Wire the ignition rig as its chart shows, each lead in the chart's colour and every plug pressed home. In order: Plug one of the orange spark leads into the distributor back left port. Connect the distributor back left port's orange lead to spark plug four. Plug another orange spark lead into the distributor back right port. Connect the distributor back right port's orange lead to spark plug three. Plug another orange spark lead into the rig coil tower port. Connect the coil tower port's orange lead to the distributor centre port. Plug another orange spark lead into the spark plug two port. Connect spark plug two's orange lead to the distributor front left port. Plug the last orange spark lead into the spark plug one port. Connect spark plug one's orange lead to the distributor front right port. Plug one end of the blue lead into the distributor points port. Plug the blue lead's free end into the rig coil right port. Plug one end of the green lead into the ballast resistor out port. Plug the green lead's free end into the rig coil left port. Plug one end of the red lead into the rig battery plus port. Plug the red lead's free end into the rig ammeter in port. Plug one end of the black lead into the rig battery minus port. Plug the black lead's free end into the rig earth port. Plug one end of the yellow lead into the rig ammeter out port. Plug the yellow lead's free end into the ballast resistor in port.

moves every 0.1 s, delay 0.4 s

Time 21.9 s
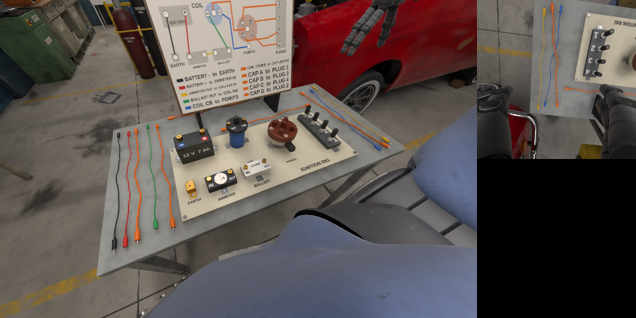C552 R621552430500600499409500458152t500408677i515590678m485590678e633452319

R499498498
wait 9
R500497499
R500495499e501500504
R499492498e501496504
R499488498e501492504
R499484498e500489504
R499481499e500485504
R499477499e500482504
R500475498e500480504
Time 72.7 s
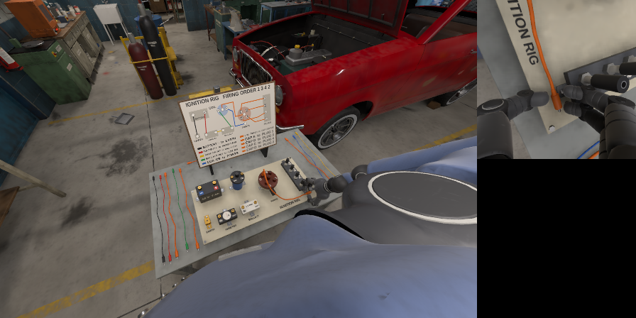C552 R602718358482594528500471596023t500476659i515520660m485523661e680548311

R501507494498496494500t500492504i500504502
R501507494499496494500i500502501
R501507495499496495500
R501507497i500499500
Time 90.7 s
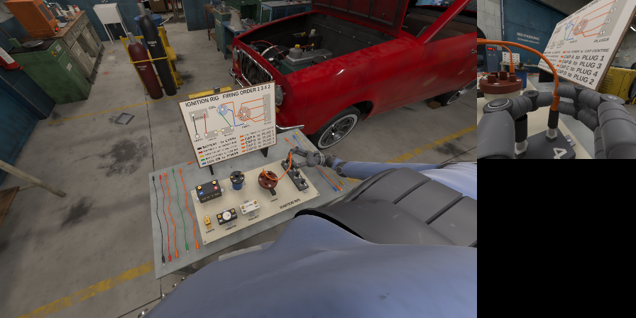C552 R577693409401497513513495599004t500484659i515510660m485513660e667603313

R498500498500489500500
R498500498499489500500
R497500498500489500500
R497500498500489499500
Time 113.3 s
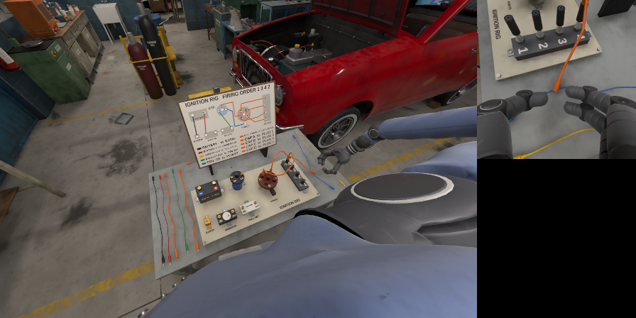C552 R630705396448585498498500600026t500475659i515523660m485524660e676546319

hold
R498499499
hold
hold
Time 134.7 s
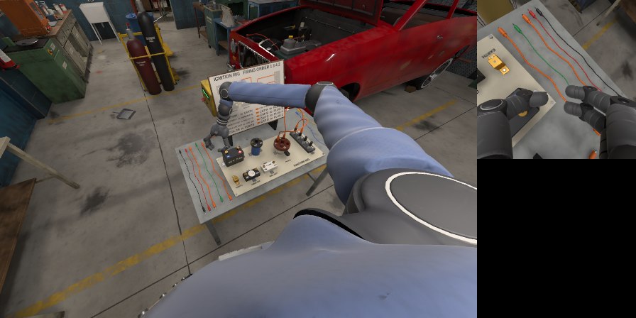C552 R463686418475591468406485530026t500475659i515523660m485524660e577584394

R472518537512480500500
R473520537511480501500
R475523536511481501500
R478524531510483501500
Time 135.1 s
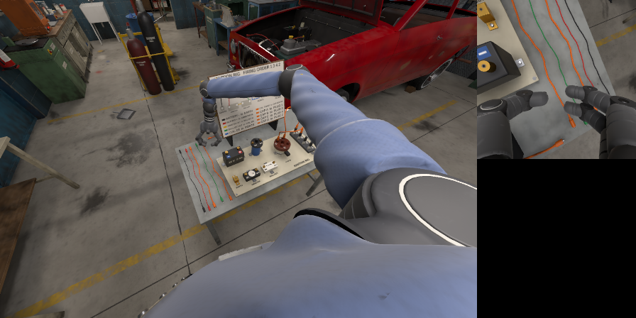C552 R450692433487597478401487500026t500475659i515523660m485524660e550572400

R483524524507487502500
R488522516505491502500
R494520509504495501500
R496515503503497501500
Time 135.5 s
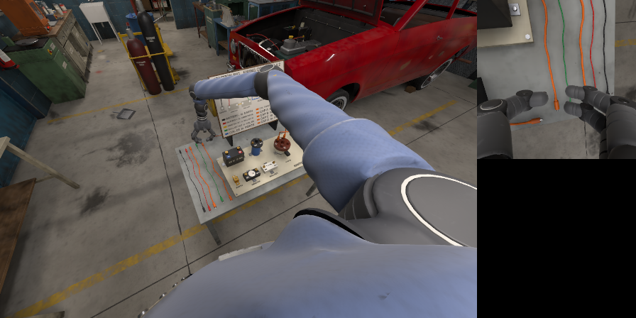C552 R440700450492599489405489470026t500475659i515523660m485524660e527572398

R499509500
hold
hold
hold
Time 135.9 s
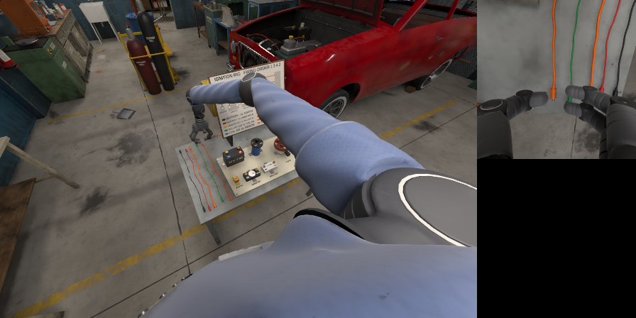C552 R434709458492600494411490455026t500475659i515523660m485524660e515578394

hold
hold
hold
hold
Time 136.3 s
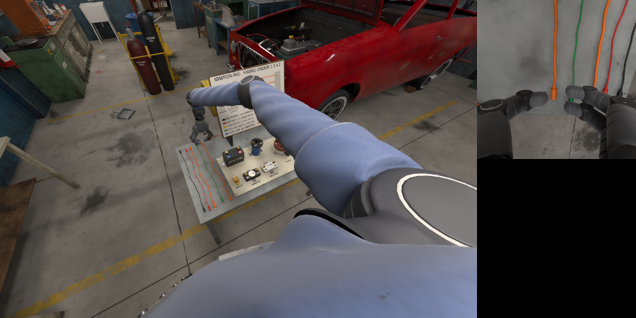C552 R434711459491600495412490454026t500475659i515523660m485524660e514579393

R501499497
hold
R500498498
hold
R500499499
R501509500501500498500
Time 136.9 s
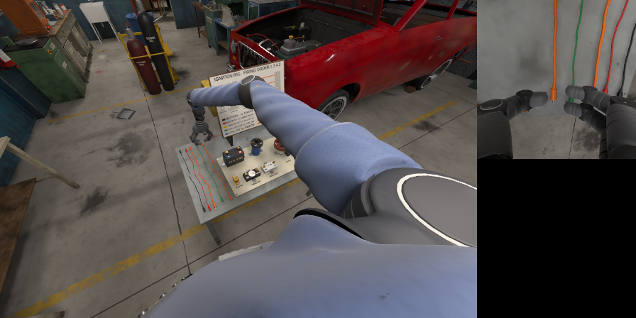C552 R434712458491600496412490454026t500475659i515523660m485524660e514579393

R503520503502501496500
R501525502502501496500
R500522500
R500517497
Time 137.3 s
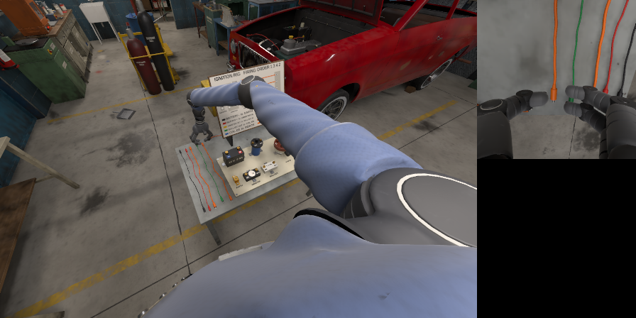C552 R434712459491600496412490454026t500475659i515523660m485524660e514579393

R501512498
R500506498
hold
hold
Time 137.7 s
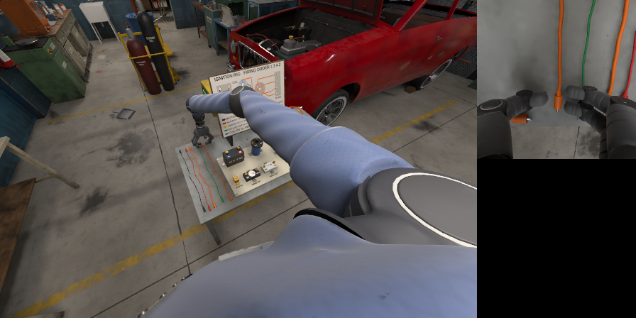C552 R435722460495600497411495455026t500475659i515523660m485524660e506586389

R500502497t500503501i500497500m500498501
R499501498t500505501i500495500m500496501
Ri500495499m500496500
R500501497t500504500i500495500m500495500
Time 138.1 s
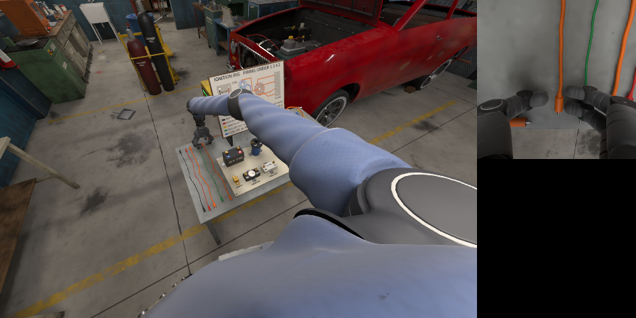C552 R434724461495600498411494455026t500476658i515523660m485524660e504589388

R502501497t500503500i500495500m500496500
Ri500495500m500496500
Rt500503500i500495500m500496501
Rt500504500i500495500m500496501
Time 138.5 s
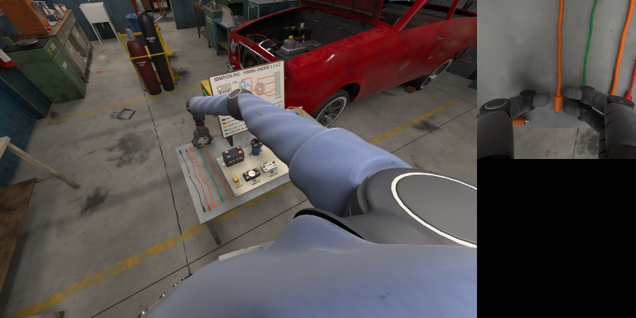C552 R434723461494600498411494455017t500480659i515519660m485521660e504589388

Rt500499500i500495500m500500501
Rt500502498i500498499m500499500
Rt500506496i500496497m500497498
Rt500509495i500494496m500494497
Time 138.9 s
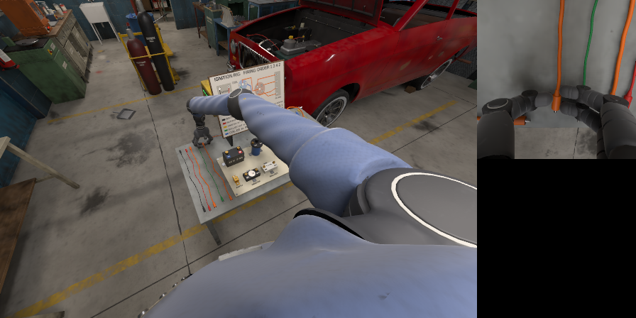C552 R434723461494600498411494455009t500483659i515513660m485516659e504588388

Rt500509495i500493496
Rt500506497i500495498m500496499
Rt500503499i500497499m500498500
Ri500498499m500499500
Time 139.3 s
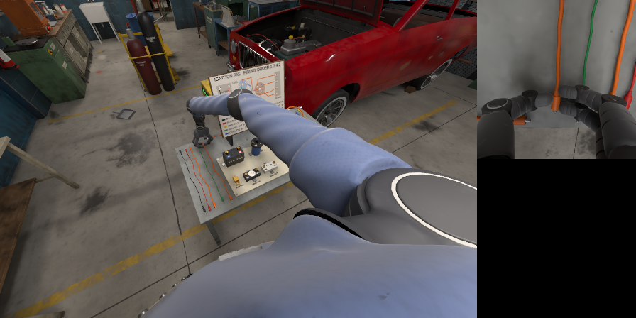C552 R434723461494600498411494455007t500484658i515512660m485514659e504588388

Rm500498500
hold
R501499496
R500489495500502499500
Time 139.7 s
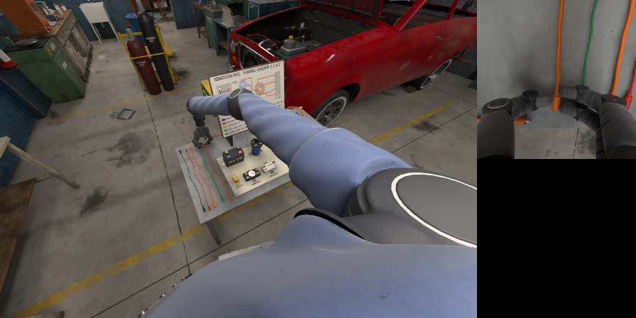C552 R434723461494600498411494455007t500484659i515512660m485515659e504588388

R499476494499505499500
R497462492499513500500
R495456488498520501500
R493457484497525501500i500497499
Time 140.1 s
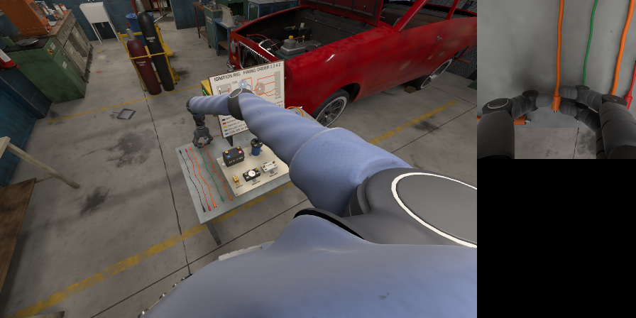C552 R434723461495600498411494455007t500484659i515512660m485515660e504588388

R492463482495528502500
R492466483495530503500
R494468484495530503500e521496505
R495469483495530504500t500504498i500496498m500497499e522498506
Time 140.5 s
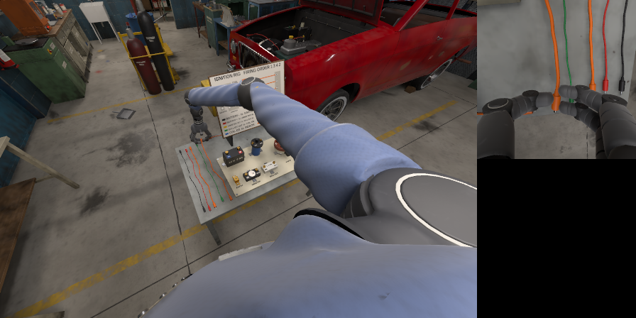C552 R433708457493600498403493475007t500484659i515512660m485515660e514581393

R496469482495530505500e528500505
R500470483494530506500t500505497m500496498
R502470483494530507500t500506497i500495497m500496498
R506470484494529509500m500495498
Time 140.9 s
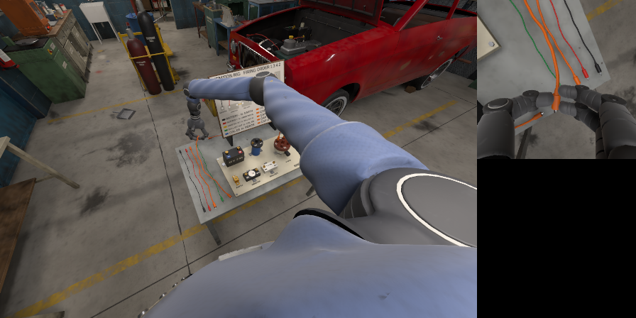C552 R429694451488599496402489518006t500484659i515512660m485515660e525577396

R509472485494527511500t500507496i500494497
R514472486494526512500
R517473487494525514500t500508495i500493496m500494497
R521474488495523516500e568516488
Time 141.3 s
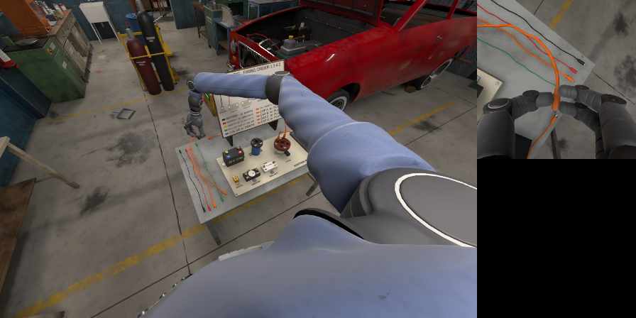C552 R429682444478597497420483558006t500484659i515511660m485514660e541577398

R526477489495521517500t500509495i500492496m500493497
R531479491496519518500
R535483493496518520500t500510494
R538486495497516521500
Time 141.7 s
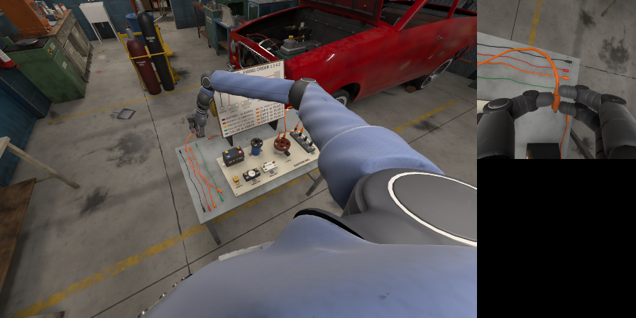C552 R434671439460592502451477584006t500484659i515511660m485514660e564583397

R541490496497515522500t500511493i500491495m500492496e578517460
R543493497498513522500e575513456
R545495498499512522500t500513493i500490495m500491496e571511453
R548498499500511522500e565508452
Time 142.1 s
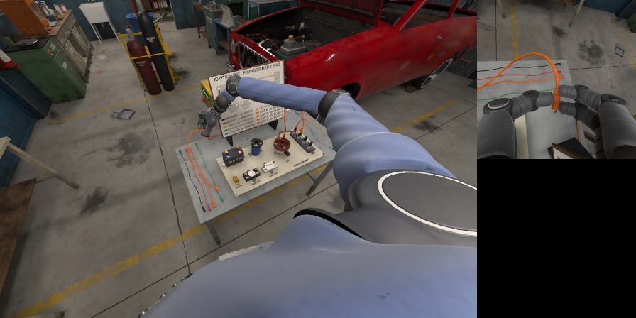C552 R446663436440579511483473595006t500484659i515511660m485514660e594590388

R550501500501511523500t500513491i500489494m500490495e560504452
R552502502501510522500
R553504502501510521500t500514490i500488493m500489494
R555504502501510520500
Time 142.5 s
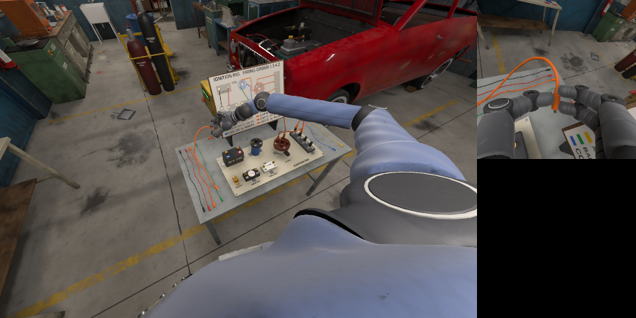C552 R463659436423560522509475596005t500485659i515511661m485514660e623595371

R557506502502509520500
R559505502502509519500t500515490i500487493m500488494
R559507502501509518500t500516489e521497475
R559508502500510516500
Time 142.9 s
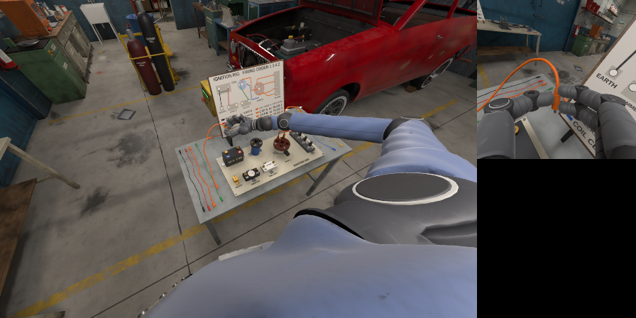C552 R484659437413537534529481594005t500485659i515511661m485514660e645594354

R557509502500509515500t500517488i500486492m500487493
R547510501500507512500
R537512500501506509500
R525512500501505506500
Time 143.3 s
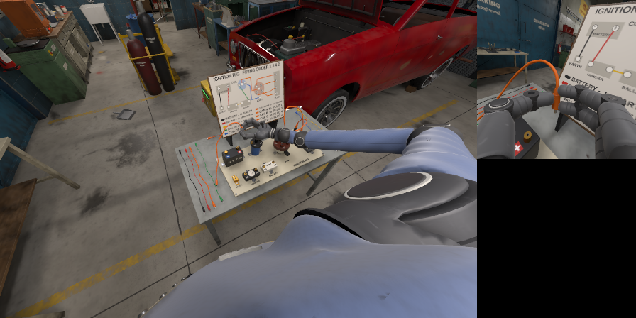C552 R508661439412515545545491589005t500485660i515511661m485514660e656592341

R516512500500503504500
R507507499
hold
hold
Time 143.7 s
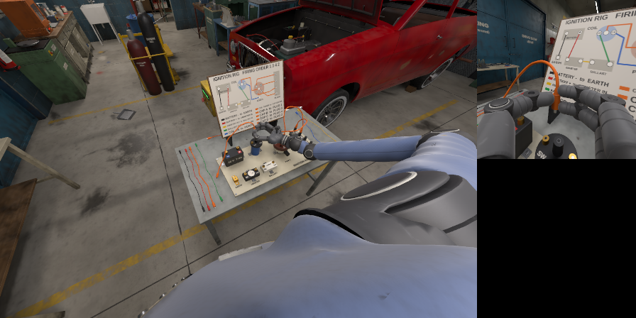C552 R526665440416503554553499584005t500485660i515511661m485514660e661592335

hold
hold
hold
hold
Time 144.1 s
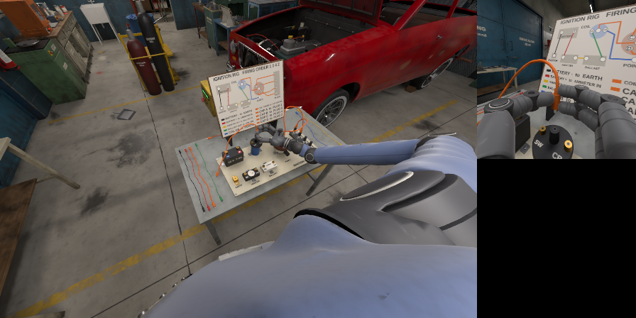C552 R529668440416501555555500584005t500485660i515511661m485514660e661595333

R498498499
hold
R499498499
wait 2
R500503499504500505500
R501508499507500508500
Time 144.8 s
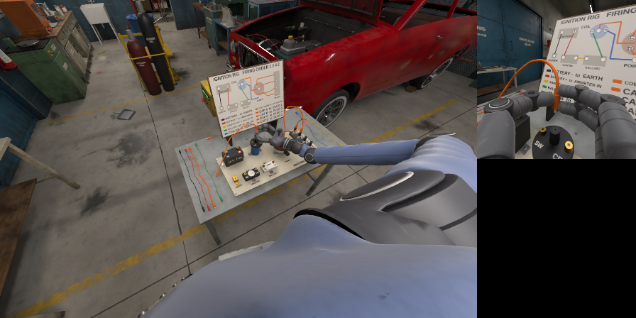C552 R528668440416501555555500584005t500485660i515511661m485514660e660595333

R501513498508500509500
R501513498507501508500
R500514497504501505500t500518487e485528499
R499511498502500502500
R499506498501500501500
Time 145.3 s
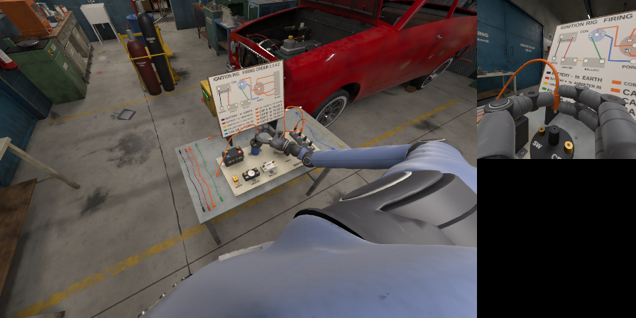C552 R529670441417492554555499584005t500485660i515511661m485514660e658601333

hold
hold
hold
hold
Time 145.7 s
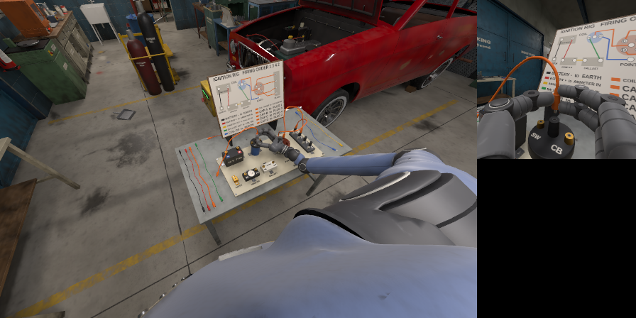C552 R529675440417484554555498584005t500485660i515511661m485514660e653611332

R501502498502500499500
R502505498503500498500
R500505499
R497503501
R496501501
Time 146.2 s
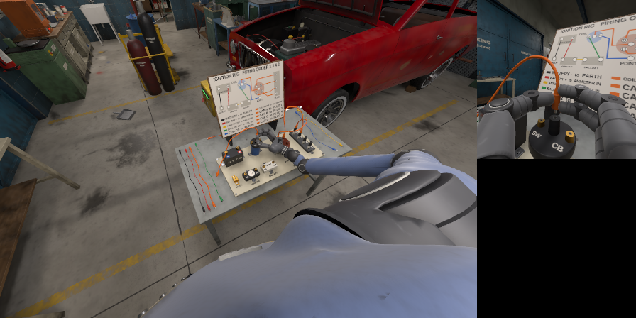C552 R529676440418483554555498583005t500485660i515511661m485514660e653612332

R496500501
R498501500
hold
R500503499
